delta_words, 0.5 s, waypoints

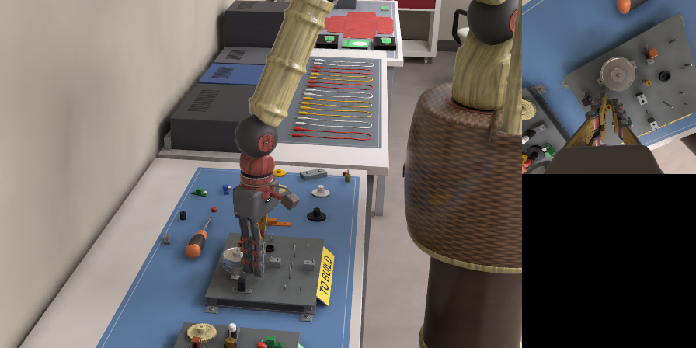R -9 781 1312, 0 100 0, 55 1 83, 9. Base. Camera 847, 0 41 91, 100 0 0

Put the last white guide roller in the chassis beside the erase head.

R down 4 near 1 close 9 B500500500
